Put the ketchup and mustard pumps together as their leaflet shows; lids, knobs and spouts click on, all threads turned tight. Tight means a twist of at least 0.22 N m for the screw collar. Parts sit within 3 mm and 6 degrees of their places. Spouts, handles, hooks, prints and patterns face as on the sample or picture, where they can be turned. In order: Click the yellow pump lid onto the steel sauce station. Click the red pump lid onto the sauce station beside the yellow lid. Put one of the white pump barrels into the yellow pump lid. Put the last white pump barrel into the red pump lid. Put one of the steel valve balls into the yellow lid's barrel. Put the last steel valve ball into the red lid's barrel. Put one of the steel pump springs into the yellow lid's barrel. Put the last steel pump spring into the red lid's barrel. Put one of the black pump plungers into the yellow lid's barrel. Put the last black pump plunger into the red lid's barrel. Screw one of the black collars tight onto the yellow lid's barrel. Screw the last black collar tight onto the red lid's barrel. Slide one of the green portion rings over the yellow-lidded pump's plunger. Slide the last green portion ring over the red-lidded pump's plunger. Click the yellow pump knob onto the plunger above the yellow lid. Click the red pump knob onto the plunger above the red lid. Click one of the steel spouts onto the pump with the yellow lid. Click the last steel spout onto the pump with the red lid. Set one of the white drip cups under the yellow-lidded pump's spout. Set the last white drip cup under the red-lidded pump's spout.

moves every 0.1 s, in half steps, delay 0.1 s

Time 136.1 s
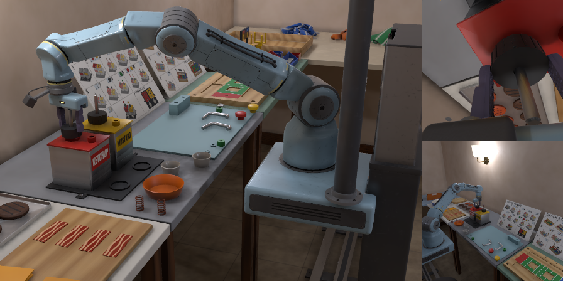C522 R400639607500600500579500439053e479570592

R526506504500616497500
R528508498500616497500
R528508492498614499500
R526508488498616499500
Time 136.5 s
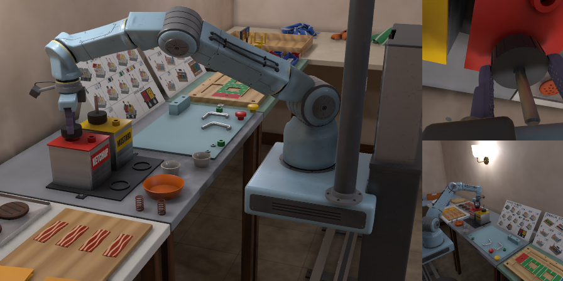C522 R405639610499600500505500400053e481569585

R523508483497608497500e506518447
R517508483497588497500e500534445
R512508484498562499500e498538451
R505508488498530499500e498526472
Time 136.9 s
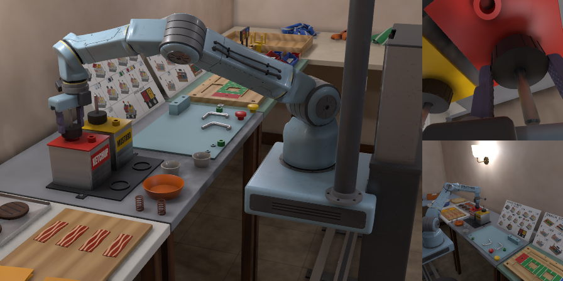C522 R410639608500600500434500425053e483573574

hold
hold
hold
R501504496498498499510
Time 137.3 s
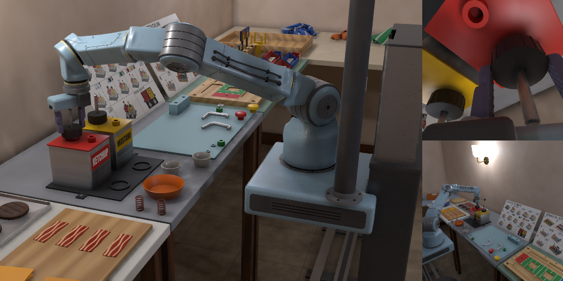C522 R410639608499600500424500435053e482576571

R501502498498494499500e497510495
R498500506500472500500e496508502
R493498515500442500500
R484498518500414500500
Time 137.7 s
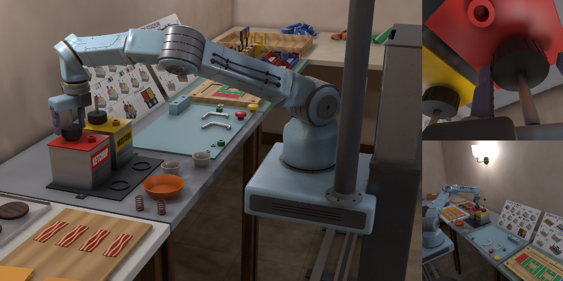C522 R410640608500600500435500424063e482577570

R475498513499396502500
R472498505499388502500
R472498502502388501500
R471498494502386501500
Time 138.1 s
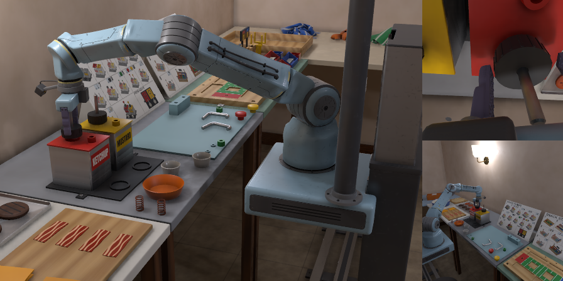C522 R405639611500600500507500400063e480573580

R472500489500386500500
R476500485500386500500
R481500479500386500500
R487498473500386500500
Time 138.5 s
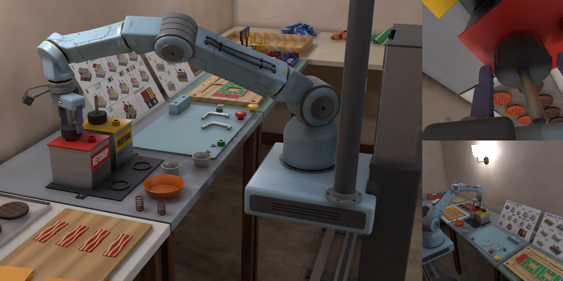C522 R400639608500600500579500439063e478573588

R491500471500386500500
R498502472500388500500e502494504
R504500471500386500500e507486501
R509498474500388500500e510478504
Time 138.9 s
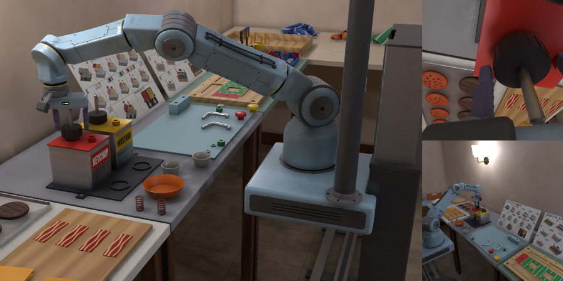C522 R398639602500600501598500520063e478573591

R515500476500388500500e512474508
R521502479500386500500e516470512
R524500484500386500500e518468513
R528498490500386500500
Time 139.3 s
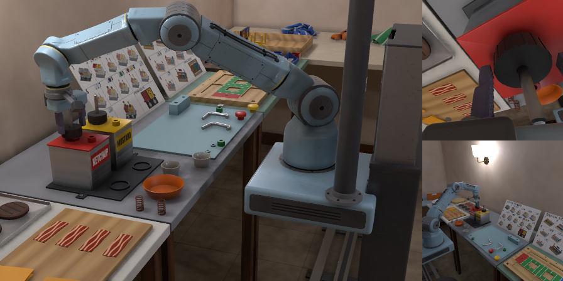C522 R402639596500600500549500587063e481567593

R528500495500388500500
R530500502500386500500
R529500509500386500500
R525500514500386500500
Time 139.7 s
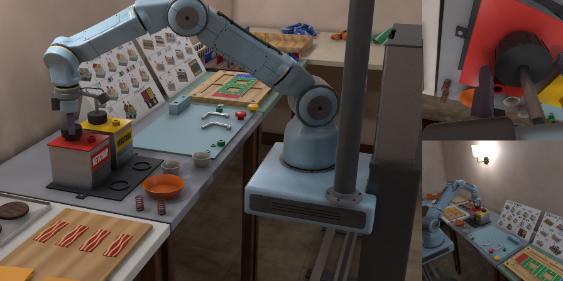C522 R408639596500600500466500594063e485560598

R521500518500386500500
R517500523500388500500
R513500525502392501500
R508500528500392500500
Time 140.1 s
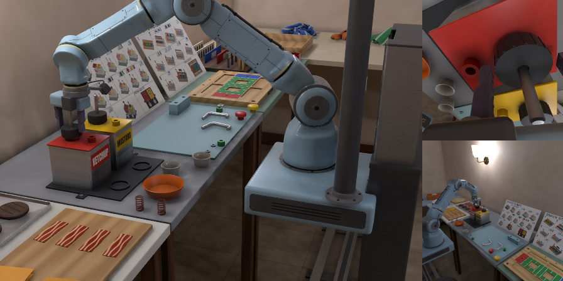C522 R412639600500600500407500538063e487556607

R502500528500396500500
R495500527500398500500
R492500525500398500500
R487502521500404500500
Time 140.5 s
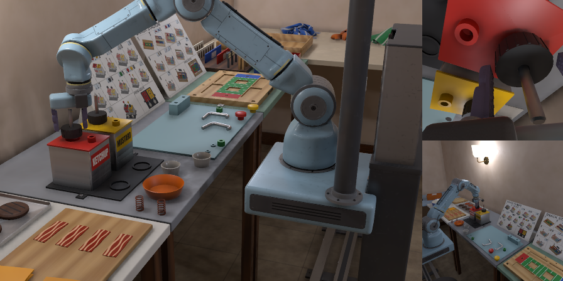C522 R412639605500600500408500461063e488556616

R484500512500420500500
R486500504501444498500
R493500502500474500500
hold
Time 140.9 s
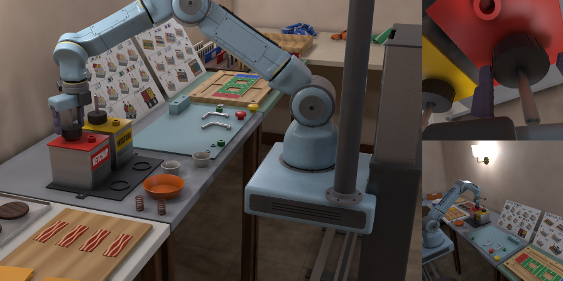C522 R409639608500600500439500421063e486560621

R500500500500500500500
hold
hold
hold
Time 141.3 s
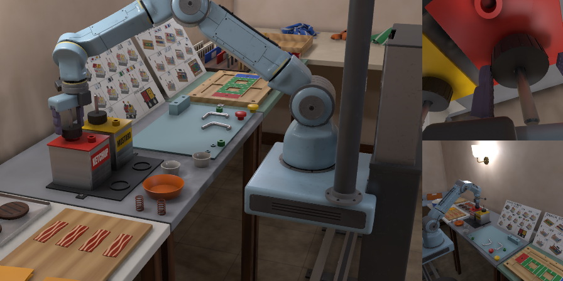C522 R409639608500600500440500420063e485560621

R500500500500500500487
hold
hold
hold
R502500501500506500496
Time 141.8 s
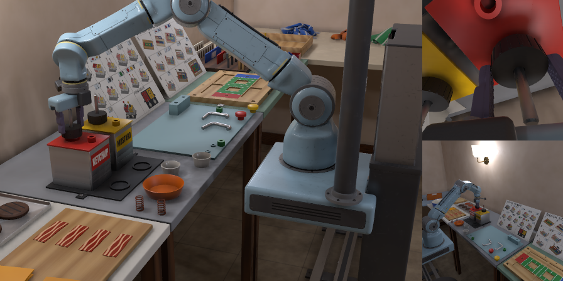C522 R409639608500600500440500420053e485560621

R505502497500530500500
R509504492500556500500
R509506487500580500500
R510506482500596500500
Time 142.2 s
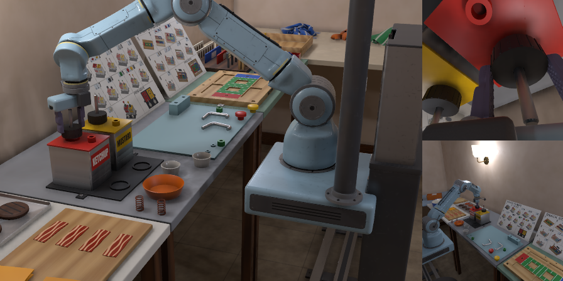C522 R410639607500600500425500434053e486559620

R507506480500604500500
R504506477500604500500
R498506477500606500500
R494506476498608499500
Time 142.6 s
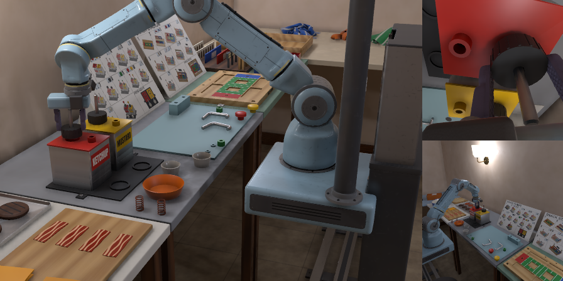C522 R412640603499600500400499503052e487556612

R489506480498610499500
R484506481500614500500
R482506484500616500500
R478506489500616500500
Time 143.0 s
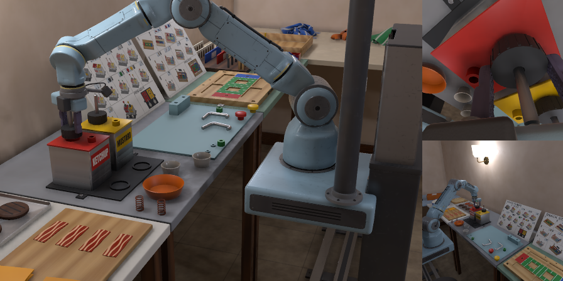C522 R410640598500600500433499574052e486558604

R476506495500616500500
R476506500500616500500
R476506506500614500500
R478506510500616500500
